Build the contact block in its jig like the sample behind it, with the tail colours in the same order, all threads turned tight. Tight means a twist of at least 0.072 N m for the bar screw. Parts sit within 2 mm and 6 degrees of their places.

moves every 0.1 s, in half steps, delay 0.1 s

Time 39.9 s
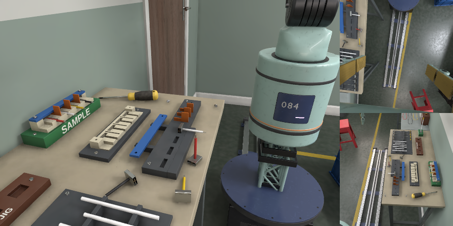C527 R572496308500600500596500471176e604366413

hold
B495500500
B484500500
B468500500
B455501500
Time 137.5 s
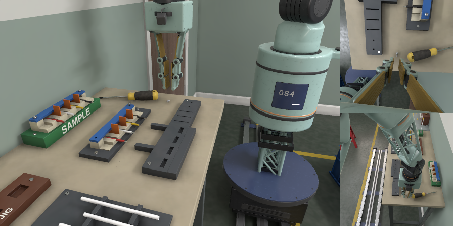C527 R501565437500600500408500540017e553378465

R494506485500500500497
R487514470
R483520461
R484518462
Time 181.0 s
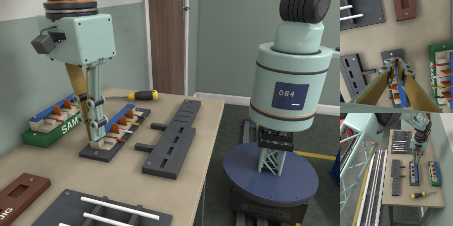C527 R458567367500600500420500561007e533414427

R500500500500500500500
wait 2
R500500500500494500506
R500500500500484500500
R500500500500458500500
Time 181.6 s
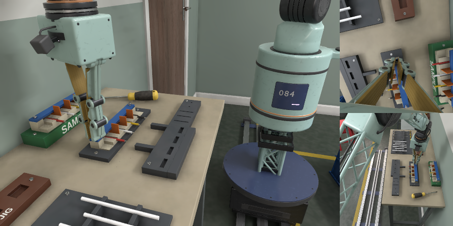C527 R458567367500600500420500560007e533414427

R500500500500430500500
R500500500500418500500
R500500500500416500500
R500500500500416500500
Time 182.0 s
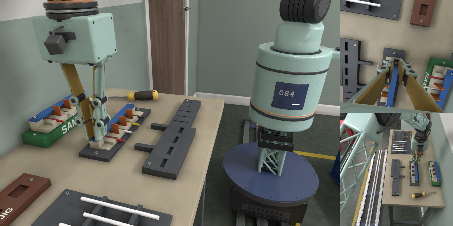C527 R458567367500600500402500521014e533413427

R500500500500416500500
R500500500500418500500
R500500500500418500500
R500500500500416500500
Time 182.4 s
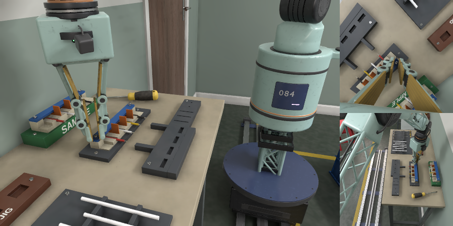C527 R458567367500600500408500461014e533413427

R500500500500416500500
R500500500500416500500
R500500500500418500500
R500500500500418500500
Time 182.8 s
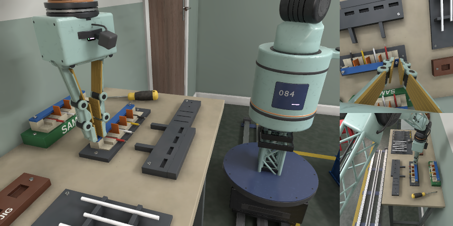C527 R458567367499600500448500415014e533413427

R500500500502416499500
R500500500502416499500
R500500500500418500500
R500500500500418500500
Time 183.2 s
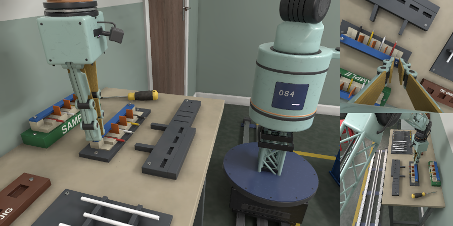C527 R458567367500600500507500400014e533413427

R500500500500416500500
R500500500500416500500
R500500500500418500500
R500500500500418500500
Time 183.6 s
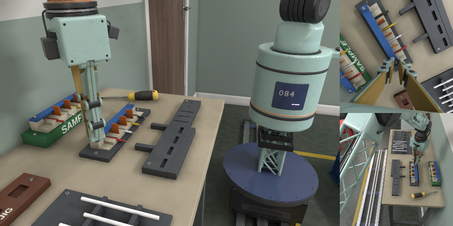C527 R458567367500600500563500422014e533413427

R500500500500416500500
R500500500500416500500
R500500500500418500500
R500500500500418500500
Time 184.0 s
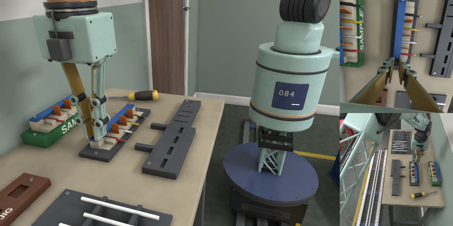C527 R458567367500600500596500473014e533413427

R500498500500416500500
R500500500500416500500
R500502500500416500500
R500500500500418500500
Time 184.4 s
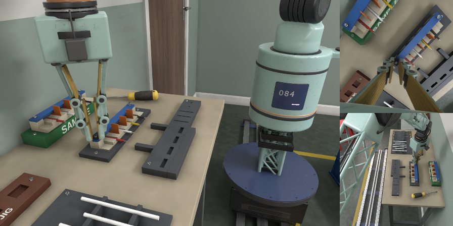C527 R458567367500600500594500534014e533413427

R500500500500418500500
R500500500500416500500
R500500500500416500500
R500500500500418500500
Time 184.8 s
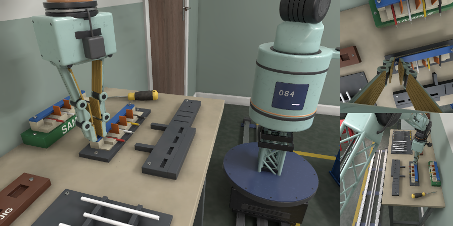C527 R458567367500600500557500582014e533413427

R500500500500418500500
R500500500500416500500
R500500500500416500500
R500498500500418500500
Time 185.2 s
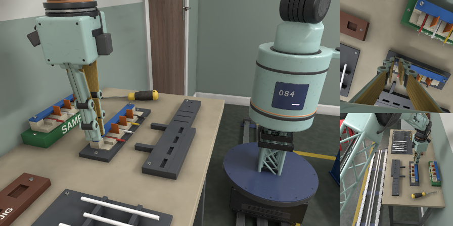C527 R458567367500600500500500600014e533413427

R500502500500436500500
R500504500500468500500
R500506500500492500500
hold
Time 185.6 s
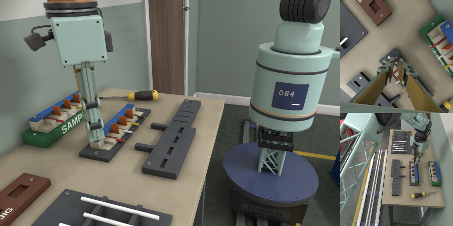C527 R458567367500600500456500590014e533413427

hold
R500502500500506500493
R500500500500518500500
R500498500500544500500
R500498500500570500500
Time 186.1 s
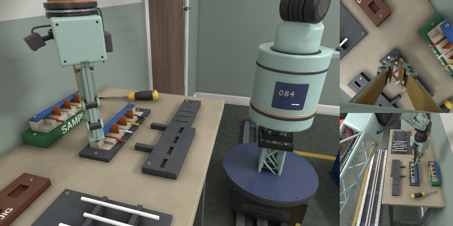C527 R458567367500600500461500592013e533413427

R500500500500582500500
R500500500500584500500
R500500500500584500500
R500498500500584500500
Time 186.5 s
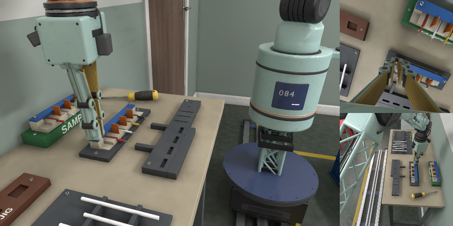C527 R458567367500600500515500599008e533413427

R500498500500584500500
R500500500500582500500
R500500500500582500500
R500500500500584500500
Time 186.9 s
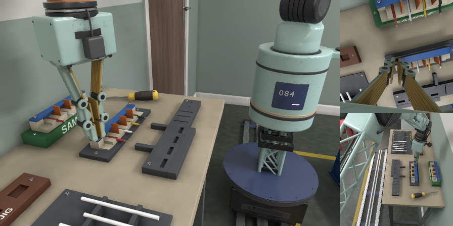C527 R458567367500600500569500572008e533413427

R501498502500584500500
R501500502500582500500
R500500500500582500500
R500500500500584500500
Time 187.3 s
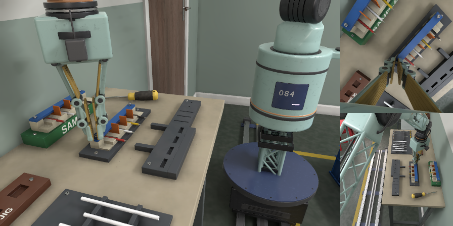C527 R458567367500600500598500519008e533413427

R500500500500584500500
R501498502500582500500
R501500502502584499500
R501500502500584500500
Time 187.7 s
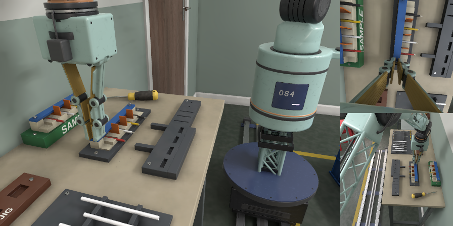C527 R458567367500600500591500459008e533413427

R500500500500582500500
R500498500500582500500
R500500500500584500500
R500500500500584500500
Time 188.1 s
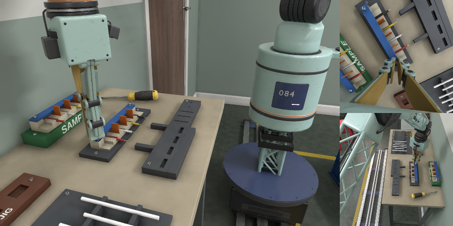C527 R458567367500600500550500414008e533413427

R500500500500584500500
R500500500499584498500
R500500500499582498500
R500500500500582500500
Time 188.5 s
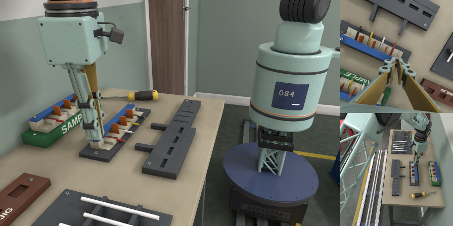C527 R458567367500600500491500400008e533413427

R500500500500584500500
R500498500500584500500
R500500500500582500500
R502500499500582500500
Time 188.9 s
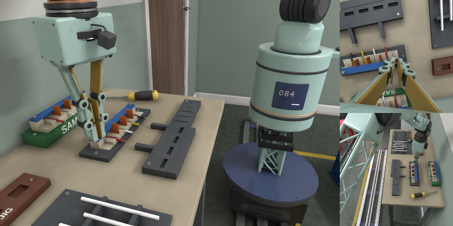C527 R458567367500600500435500424008e533413427

R500500500500584500500
R500500500500584500500
R500500500500584500500
R500498500500582500500
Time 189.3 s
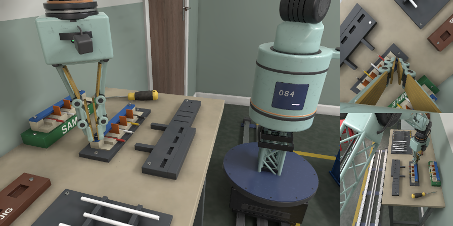C527 R458567367500600500403500476008e533414427

R500498500500582500500
R500500500500584500500
R500500500500584500500
R500500500500566500500
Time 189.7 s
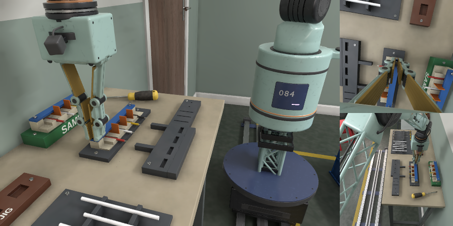C527 R458567367500600500407500536008e533414427

R500500500500532500500
hold
hold
R500500500500494500506
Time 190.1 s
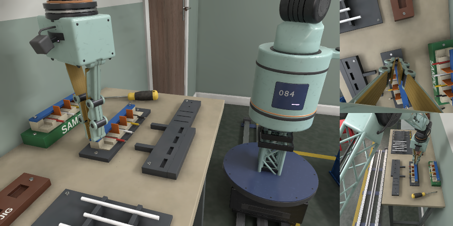C527 R458567367500600500422500562008e533414427

R500500500500484500500
R500500500500456500500
R500500500500430500500
R500500500500418500500
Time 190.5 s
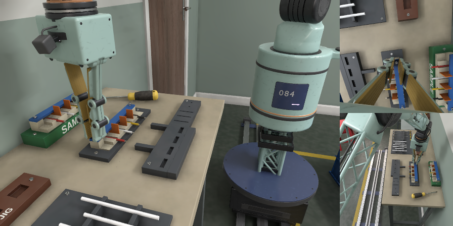C527 R458567367500600500413500550014e533414427

R500500500500416500500
R500500500500418500500
R500500500500418500500
R500500500500418500500
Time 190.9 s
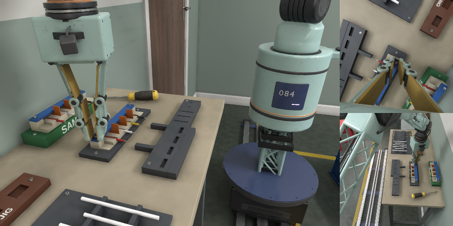C527 R458567367500600500400500491014e533413427

R500500500500418500500
R500500500500420500500
R500500500500420500500
R500500500500418500500
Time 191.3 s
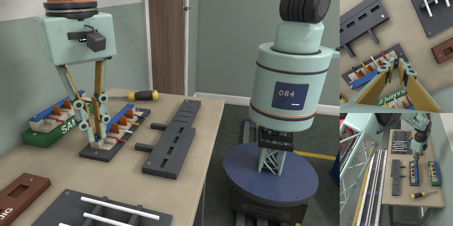C527 R458567367500600500423500436014e533413427

R500500500500416500500
R500500500500416500500
R500500500500418500500
R501500502500418500500
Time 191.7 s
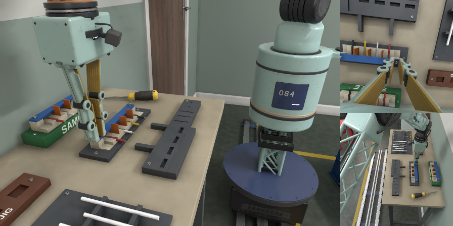C527 R458567367500600500474500403014e533413427

R501500502500416500500
R500500500500416500500
R499500498500416500500
R500500500500416500500
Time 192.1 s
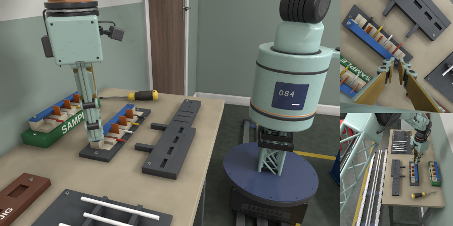C527 R458567367500600500534500406014e533413427

R500500500500416500500
R500500500500416500500
R500500500500414500500
R500500500500414500500
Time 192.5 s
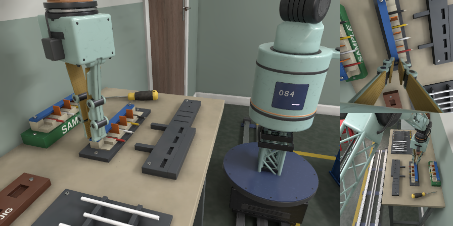C527 R458567367500600500583500444014e533413427

R500498500500416500500
R500500500500416500500
R500500500500416500500
R500500500500426500500
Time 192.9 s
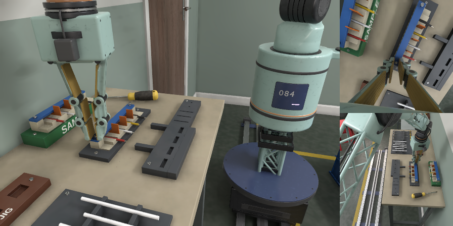C527 R458567367500600500600500503014e533413427

R500500500500456500500
hold
hold
hold
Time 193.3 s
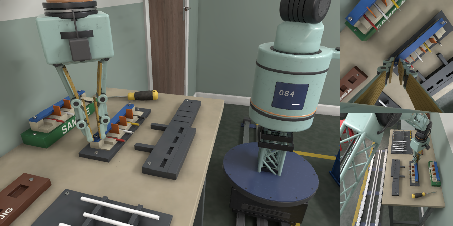C527 R458567367501600500593499538014e533414427

R500498500500500500486
hold
hold
hold
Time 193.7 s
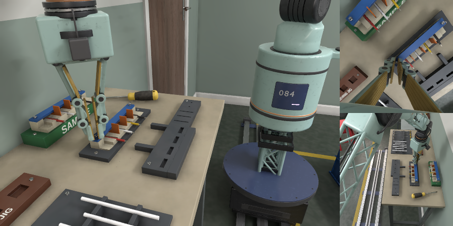C527 R458567367501600500593499538008e533413427

R500502500501502502500
R500508500501508502500
R502512499500520500500
R500512500499548498500
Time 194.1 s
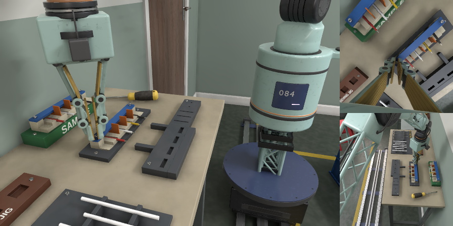C527 R458567367500600501594500534007e533413427

R500512500499572498500
R500512500500584500500
R500512500500584500500
R500512500500584500500
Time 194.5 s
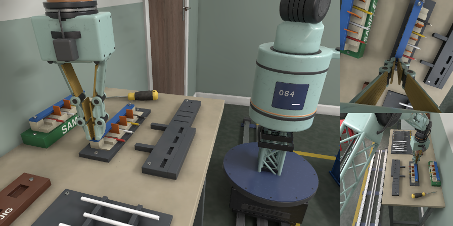C527 R458567367500600500599500483007e533413427

R500512500500586500500
R500512500500586500500
R500512500500584500500
R500512500500584500500
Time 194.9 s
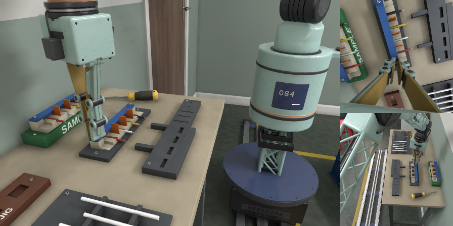C527 R458567367500600500571500429007e533413427

R500512500500584500500
R500512500500586500500
R500512500500586500500
R500512500500584500500
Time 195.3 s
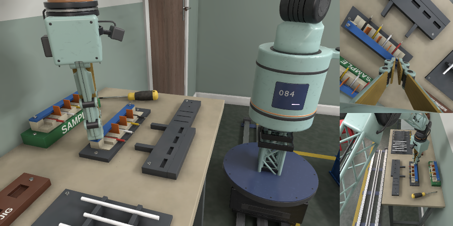C527 R458567367500600500516500401007e533413427

R500512500499584498500
R498512501499586498500
R498512501500584500500
R500512500500584500500
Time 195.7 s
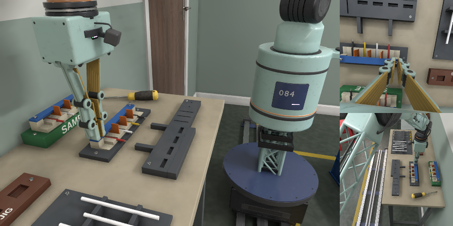C527 R458567367500600500456500410007e533414427

R500512500500576500500
R500512500500566500500
R500512500500558500500
R500512500500556500500
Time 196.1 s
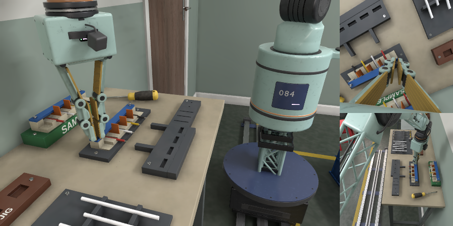C527 R458567367500600500417500444007e533413427

R500512500500556500500
R500512500500558500500
R501512502500558500500
R501514502500556500500
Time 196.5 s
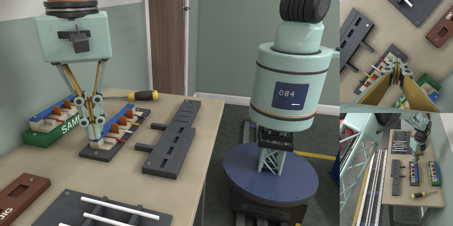C527 R458567367500600500402500481000e533413427

R501514502500556500500
R501514502502556499500
R501514502500556497500
R501514502499556498500
